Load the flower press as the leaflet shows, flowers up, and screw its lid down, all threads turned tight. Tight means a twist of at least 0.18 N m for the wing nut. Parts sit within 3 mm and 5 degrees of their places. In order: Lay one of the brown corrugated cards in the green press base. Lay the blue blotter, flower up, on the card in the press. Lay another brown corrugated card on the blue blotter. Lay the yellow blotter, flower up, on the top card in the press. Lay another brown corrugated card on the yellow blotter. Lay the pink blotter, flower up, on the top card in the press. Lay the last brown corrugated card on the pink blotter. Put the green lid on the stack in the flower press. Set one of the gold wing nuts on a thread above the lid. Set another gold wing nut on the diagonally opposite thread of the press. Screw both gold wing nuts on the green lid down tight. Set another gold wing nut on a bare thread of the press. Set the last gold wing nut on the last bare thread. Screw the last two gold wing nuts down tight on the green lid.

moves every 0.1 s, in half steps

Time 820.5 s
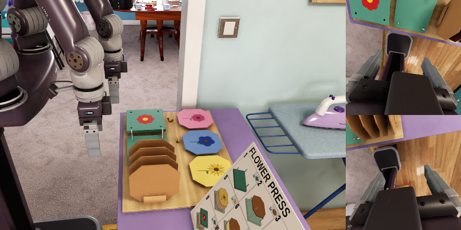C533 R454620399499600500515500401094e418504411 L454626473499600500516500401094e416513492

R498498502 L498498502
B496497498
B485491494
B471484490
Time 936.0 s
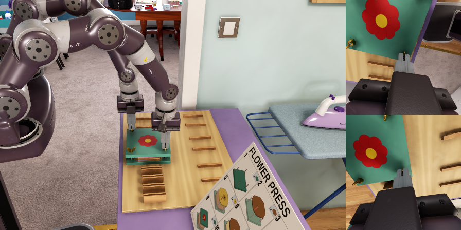C533 R498669457500600500600500507002e457558437 L465668485500600499402500483002e428551489

R502498498502616500500 L502498500502618498500
R502498498502620500500 L502498498502620498500
R500498498502604500536 L502500498502604500536
R498498498500518500500 L500500498502520500500
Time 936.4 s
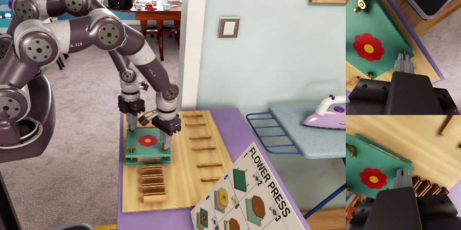C533 R499669457500600500564500423006e457558437 L466668484499600499429500570010e429552489

R496498498500430498500 L496500498502430500500
R496498498500390498500 L494498498500388500500
R496498498498382498500 L496498498500380498500
R496498498498380500500 L496500500500380498500
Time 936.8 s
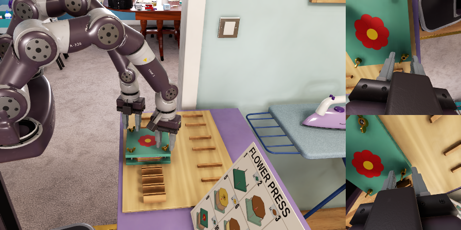C533 R498669456501600500598500479038e457558436 L466669484500600500401500511038e429552489

R496498498498378500500 L496500500500380500500
R498498500500380500500 L498498498500380500500
R498498500500382498500 L498498498500382500500
R498498500500382498500 L498498500498382500500
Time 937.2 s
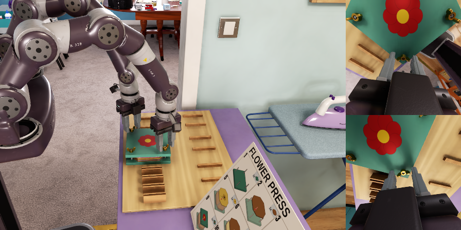C533 R498669456500600501576500565038e457558436 L465669484500600501430501428038e428552488

R496498500498382498500 L498498500498382500500
R498498500498382500500 L498498500498382500500
R498498500500396500462 L496498500500396500462
R498498500500482500500 L498498500500480500500
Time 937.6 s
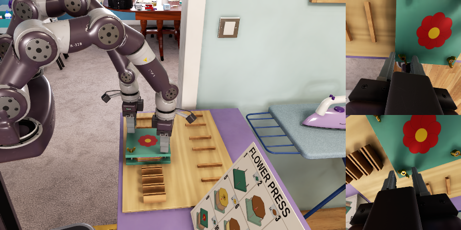C533 R498669456500600500502500600037e457558436 L465669484500600500508500400034e428552488

R498498500500570500500 L498498500500570500500
R498498500500612500500 L498498500500612500500
R498498500502620500500 L498498500500620500500
R498498500502618500500 L498498500502620500500
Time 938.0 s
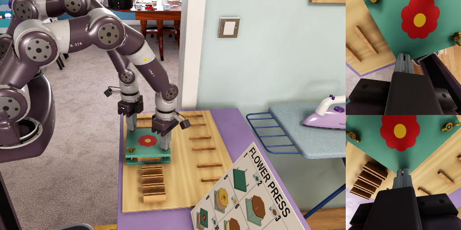C533 R498669456500600500564500577002e457558436 L465669484500600500444500417002e429552489

R498498500500620500500 L498500502502620500500
R498498500500618500500 L498500502500618500500
R498498500502620500500 L498500502502620500500
R498498500502618502500 L498500502502618498500
